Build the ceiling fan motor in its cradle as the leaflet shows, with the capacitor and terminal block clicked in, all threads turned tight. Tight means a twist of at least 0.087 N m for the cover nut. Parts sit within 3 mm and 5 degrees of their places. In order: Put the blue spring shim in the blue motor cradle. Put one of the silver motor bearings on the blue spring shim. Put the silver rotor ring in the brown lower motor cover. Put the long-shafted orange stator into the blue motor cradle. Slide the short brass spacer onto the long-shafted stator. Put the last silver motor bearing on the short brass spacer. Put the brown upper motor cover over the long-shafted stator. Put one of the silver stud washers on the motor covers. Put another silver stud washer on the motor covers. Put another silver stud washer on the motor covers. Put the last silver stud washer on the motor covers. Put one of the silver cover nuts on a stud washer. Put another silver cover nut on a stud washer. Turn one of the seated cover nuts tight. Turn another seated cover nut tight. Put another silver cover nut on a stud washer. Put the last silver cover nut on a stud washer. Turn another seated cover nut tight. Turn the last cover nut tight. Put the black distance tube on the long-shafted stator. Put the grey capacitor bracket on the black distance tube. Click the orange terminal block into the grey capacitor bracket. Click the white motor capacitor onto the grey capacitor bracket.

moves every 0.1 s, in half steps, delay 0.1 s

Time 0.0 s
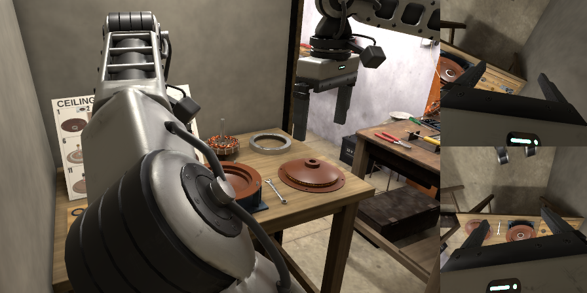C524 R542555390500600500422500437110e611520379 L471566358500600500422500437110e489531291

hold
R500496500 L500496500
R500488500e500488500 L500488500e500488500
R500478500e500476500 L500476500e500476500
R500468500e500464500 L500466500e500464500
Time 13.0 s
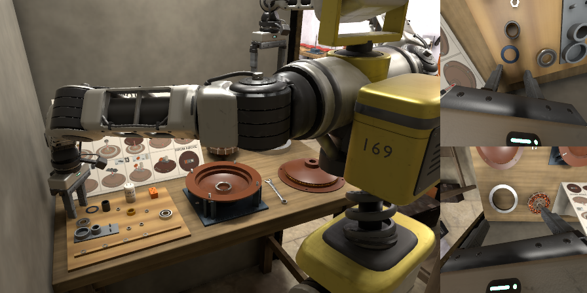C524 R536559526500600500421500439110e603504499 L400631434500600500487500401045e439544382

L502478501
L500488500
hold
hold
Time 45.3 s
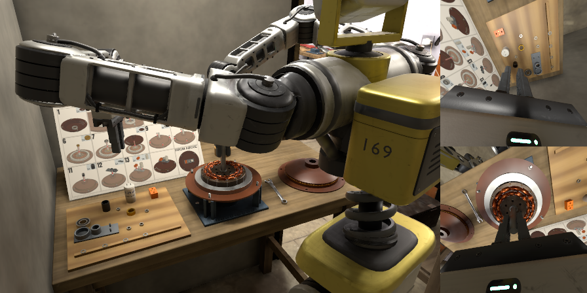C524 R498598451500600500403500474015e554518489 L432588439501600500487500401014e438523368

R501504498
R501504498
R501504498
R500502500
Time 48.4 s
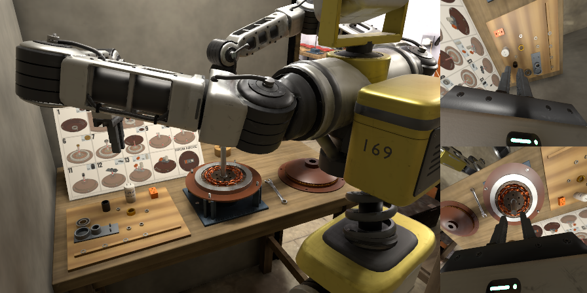C524 R499585451501600499403500474028e557512488 L432588439500600500486500401014e438524368

hold
hold
B495500496
B483500485
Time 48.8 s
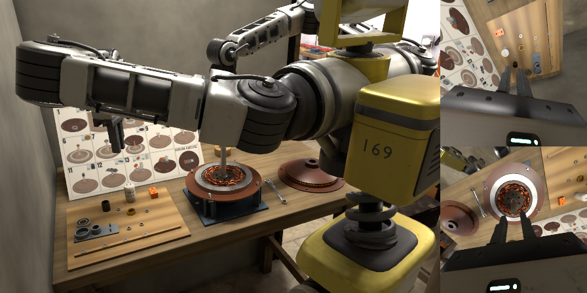C524 R499585451501600499403500474028e558512488 L432588439501600500486500401014e438524368

B467501471
L504496499 B455502460
B451502457
B457501461
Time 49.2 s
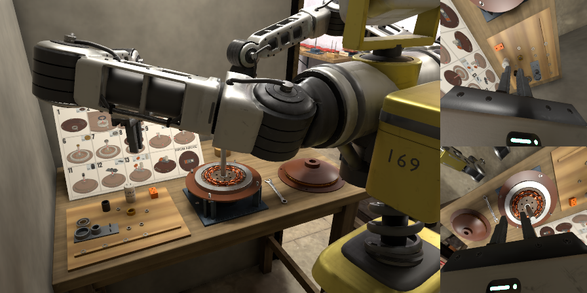C524 R513585445500600499401500483028e572512479 L446588439500600500477500403014e443524368

B470501473
L497502501 B487500488
L496502501
R497502503500500500500
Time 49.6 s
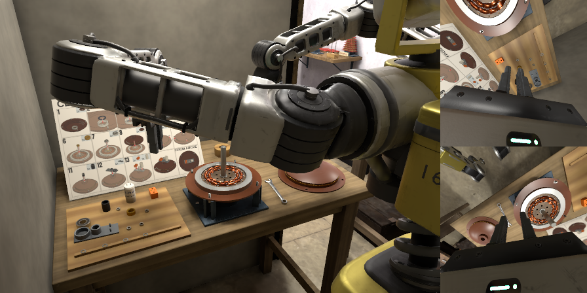C524 R524585438500600500401500490028e588512466 L456588437500600500471500404014e450524366

hold
hold
R501500498
hold
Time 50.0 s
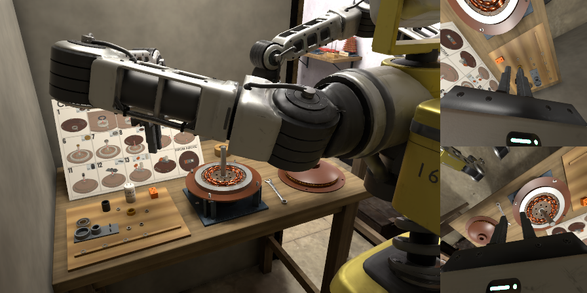C524 R523585439500600500401500489028e587511467 L455588438500600500471500404014e450523367

hold
hold
R512486510 L490510497500500500503
R526472523 L479526493500500500508
R547470544 L468554490
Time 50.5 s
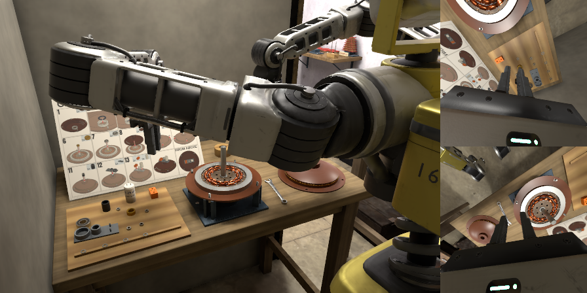C524 R525583441500600500401500489028e588511467 L454589438500600500471500404022e450524366

R565476558 L460578487500500500505
R575488568 L456592486
R575496568e590500520 L455592484500500500505
R575504568 L455592484
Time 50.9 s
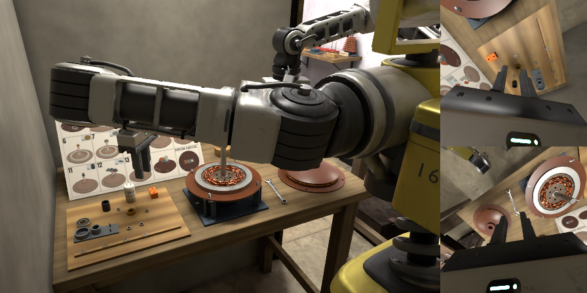C524 R539579453500600499401500489028e605510472 L446606435501600500471500404032e449530366

R575510568 L458586487
R574520565 L468570490501500503500
R569524561503500499500 L477548493
R555522547 L487524496
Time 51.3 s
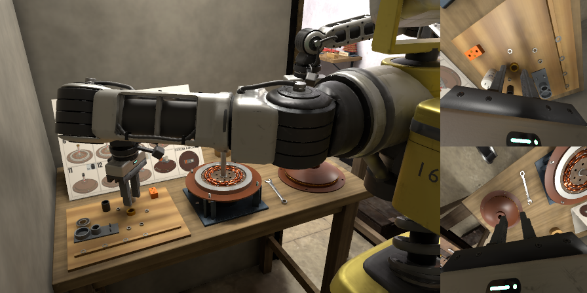C524 R555582467500600499401500489028e623513475 L437623432500600500471500404032e448538367

R538518533 L496506499500500500503
R518510516e516500497 L500500500
R505504506
hold
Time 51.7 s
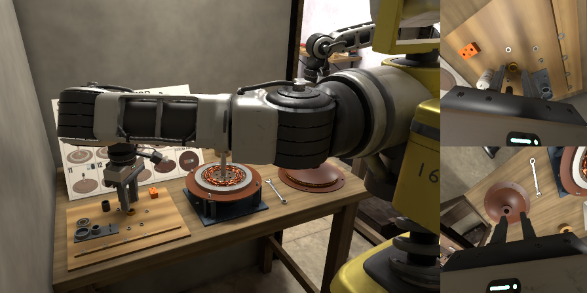C524 R562585473500600500401500489028e632516475 L436625432500600500471500404035e449540367

hold
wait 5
R499498502 L498500499
hold
hold
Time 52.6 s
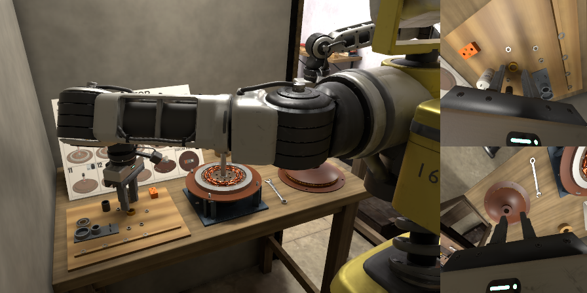C524 R561585473500600500401500489028e632515475 L436625432500600500471500404035e449540367

hold
L499512502e502496507
L497524501
L499526502
L500522500
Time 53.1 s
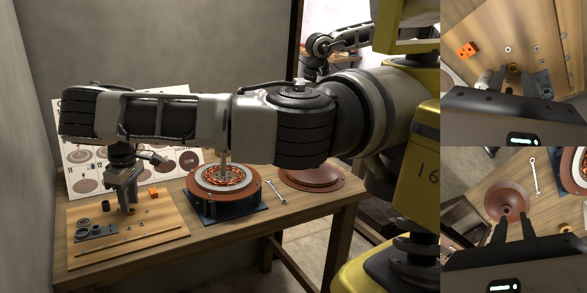C524 R561585473500600500401500489028e632515475 L436628432500600500471500404035e449541369

L500512500
hold
hold
L500500500500500500481
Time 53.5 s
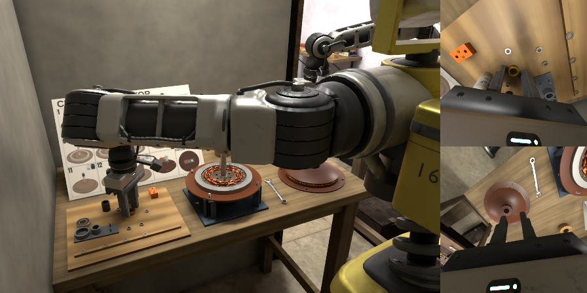C524 R561585473500600500401500489028e632515475 L436630432500600500471500404035e449541370

hold
hold
hold
hold
L500500500500500500493
hold
L500500500500500500504
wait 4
L504476501
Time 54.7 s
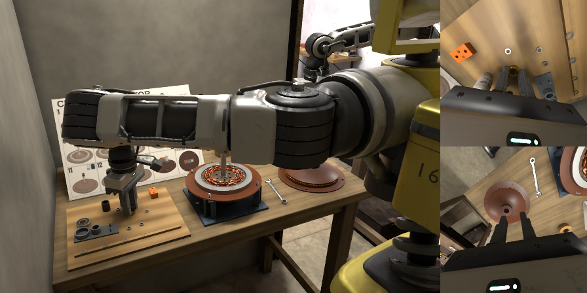C524 R561585473500600500401500489028e632515475 L436630432500600500471500404021e449541370

L511448504
L536434511
L565436520
L582440526
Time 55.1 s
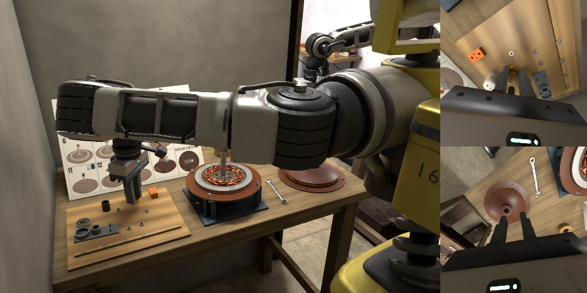C524 R561585473500600500401500489028e632515475 L441620433500600500471500404021e449537367

L588442528
L588444526
L588444526e511468531
L588444528e515466538
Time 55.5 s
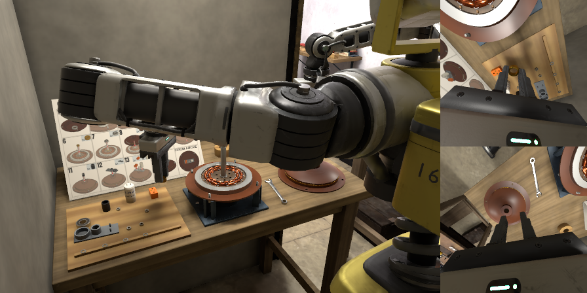C524 R561585473500600500401500489028e632515475 L460607439500600500471500404021e450532370

L588444528
L590444526
L588444526
L588448528
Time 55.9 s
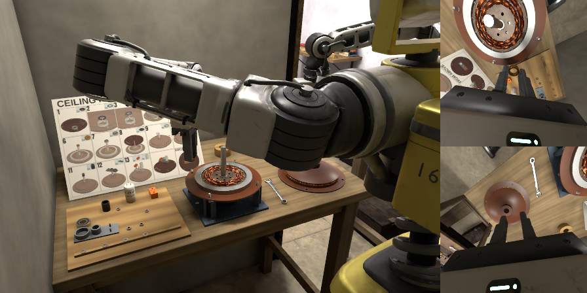C524 R561585473500600500401500489028e632515475 L479595445500600500471500404021e453525378

L588454528
L572468523e530474543
L552480516
L527490508
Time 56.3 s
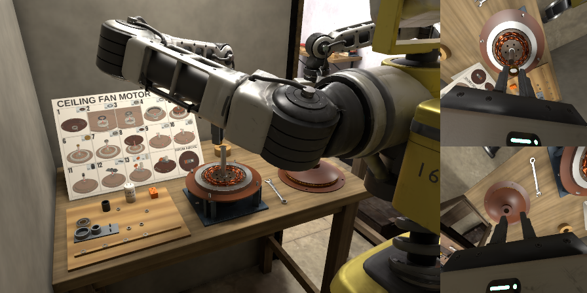C524 R561585473500600500401500489028e632515475 L496586450500600500471500404021e459519388

hold
L500500500
hold
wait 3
L500516500
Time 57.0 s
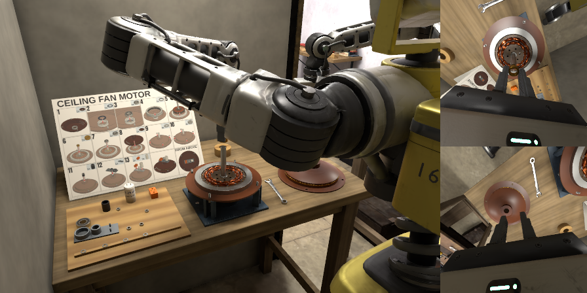C524 R561585473500600500401500489028e632515475 L498586451500600500471500404021e461518390

L501530503
L501536503
L499538502
L500552500
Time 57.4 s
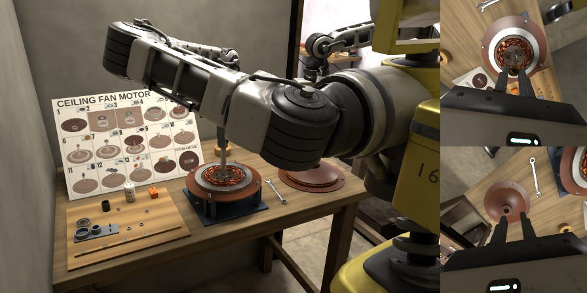C524 R561585473500600500401500489028e632515475 L498591451500600500471500404021e461520391

L502566501
L502570501
L500568500
L500552500
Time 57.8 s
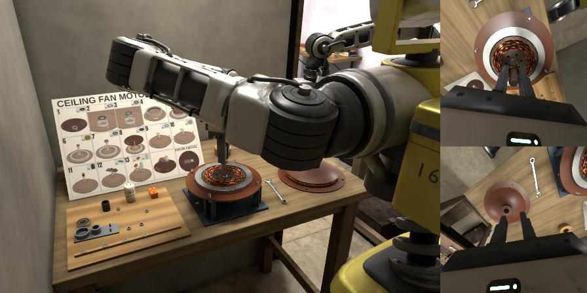C524 R561585473500600500401500489028e632515475 L498604451500600500471500404021e461527394

L500536500
L502518501
hold
hold
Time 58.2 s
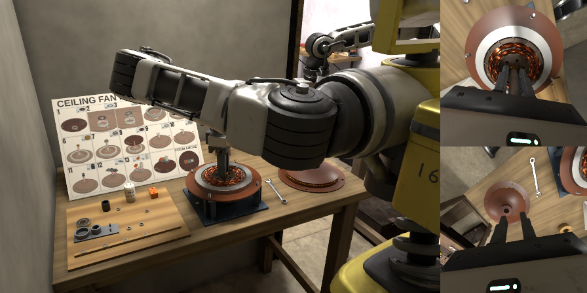C524 R561585473500600500401500489028e632515475 L498612451500600500471500404022e461531395

L500500500
hold
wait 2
L500500500500500500510
L500500500500500500509
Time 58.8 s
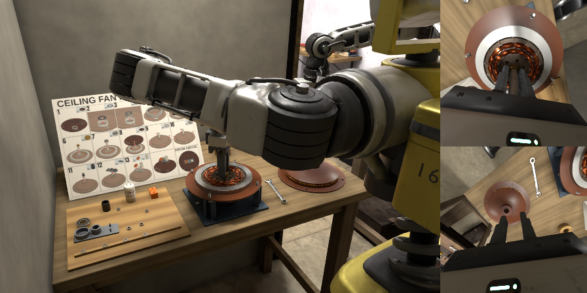C524 R561585473500600500401500489028e632515475 L498612451500600500471500404031e461531395

hold
hold
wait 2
L499474502
L501446503
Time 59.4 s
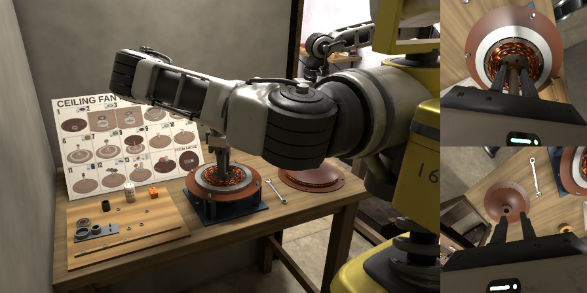C524 R561585473500600500401500489028e632515475 L498611451500600500471500404030e461531395

L501426503
L498418499500498500500
L485418495500492500500
L470430488500484500503
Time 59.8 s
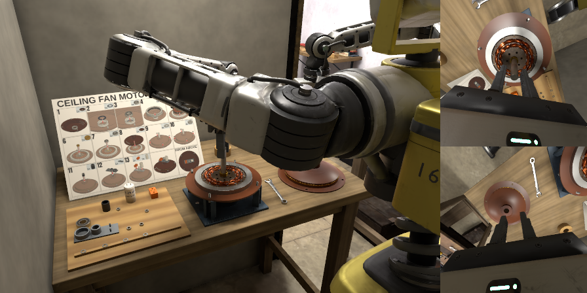C524 R561585473500600500401500489028e632515475 L498595451500600500472500404030e460525392

L440468479500466500500
L415506471500450500500e471500445
L401532467498444499500e470512442
L403540467500444500503e473518445
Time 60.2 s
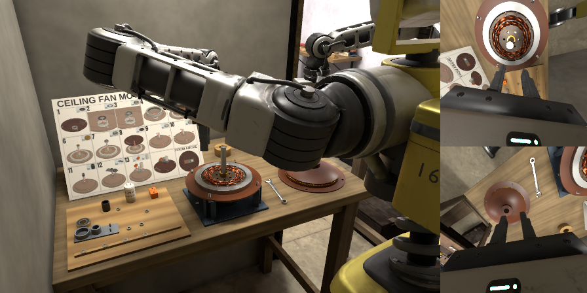C524 R561585473500600500401500489028e632515475 L484591446500600500500500400033e456521383

L406544466500444500500
L408544467500446500500
L405542468500446500500
L405542468500446500504
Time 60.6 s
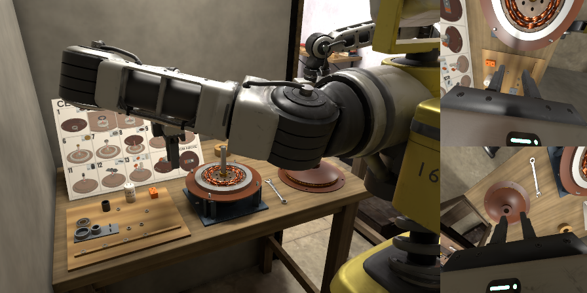C524 R561585473500600500401500489028e632515475 L463600439501600500540500409036e451526372

L406544466499444502500
L408544467499444502500
L407542469500446500500e495518482
L405542468500446500504e497518491
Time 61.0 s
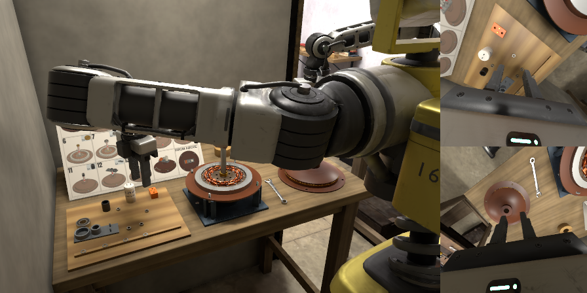C524 R561585473500600500401500489028e632515475 L443609432500600500574500433040e448531364

L405542468499446502500e498520493
L408542467500446500500e499522504
L407542469502446501500
L411540470499450502500
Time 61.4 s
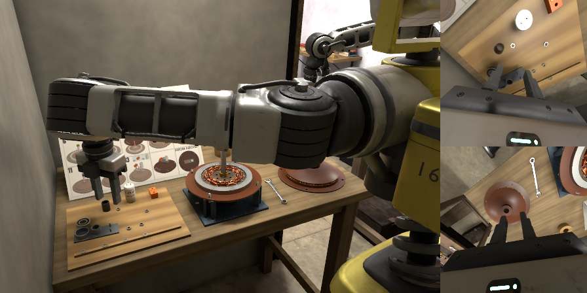C524 R561585473500600500401500489028e632515475 L420619424501600500596499473044e448537364

L430532476499460502500
L451522482499470502503
L473512492502484501500
hold
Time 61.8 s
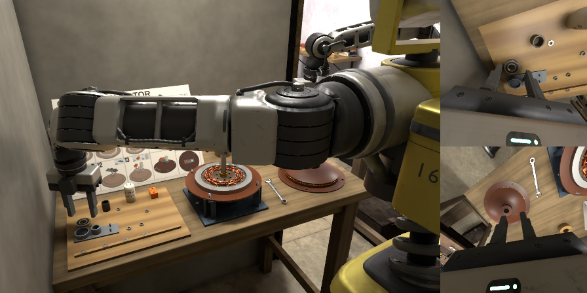C524 R561585473500600500401500489028e632515475 L409624420500600500600500495047e448541367

hold
hold
hold
L500510500497486501500
L501522498497474501500
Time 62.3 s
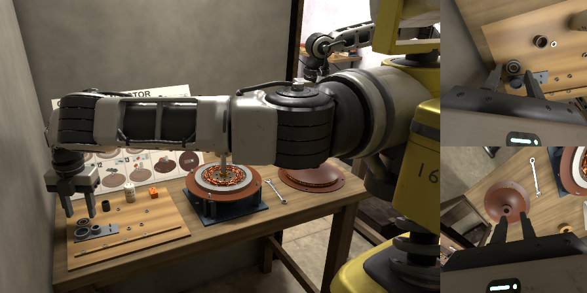C524 R561585473500600500401500489028e632515475 L409625420500600501600500496047e449542367

L501526498500480500500
L500524500500492500500
L500514500
hold
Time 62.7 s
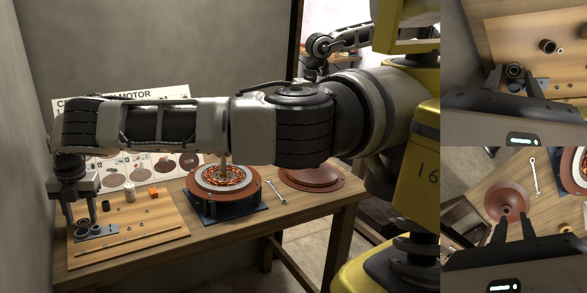C524 R561585473500600500401500489028e632515475 L409630420500600500600500509047e449544369

hold
L500500500500500500476
hold
hold
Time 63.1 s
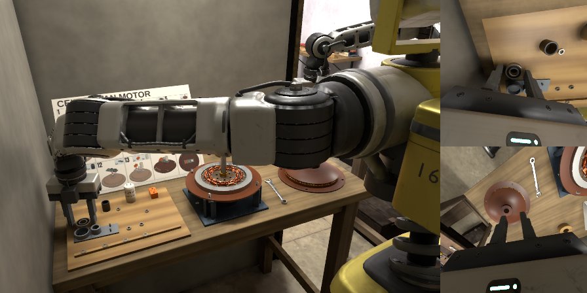C524 R561585473500600500401500489028e632515475 L409630420500600499600500509033e449545369

hold
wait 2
L504474501
L513448504
L542436513
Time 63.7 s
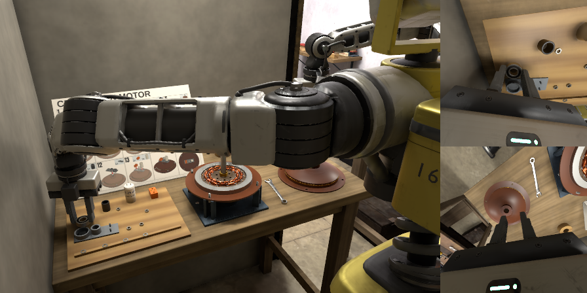C524 R561585473500600500401500489028e632515475 L409626420500600500600500509033e449544368

L572442525
L588450532
L594456534e501466490
L599458533e503468499
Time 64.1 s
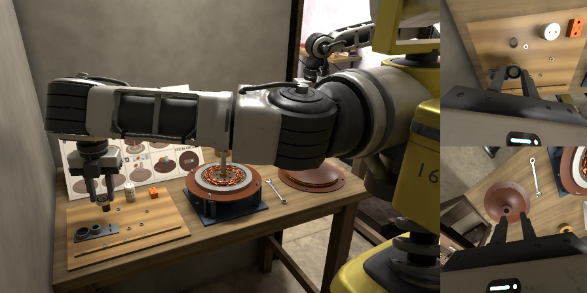C524 R561585473500600500401500489028e632515475 L425615426499600500600501509033e448535362

L601458534e504470508
L598458535e505474516
L598458535e507474523
L598458535e509476530
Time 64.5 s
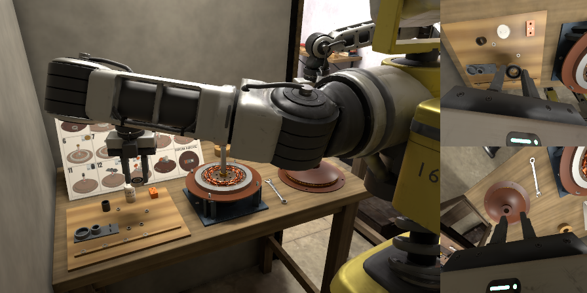C524 R561585473500600500401500489028e632515475 L446606433499600499600501509033e448529364

L599458533e512474535
R500500500 L599458533e515474540
L598458535e519472546
L598460535
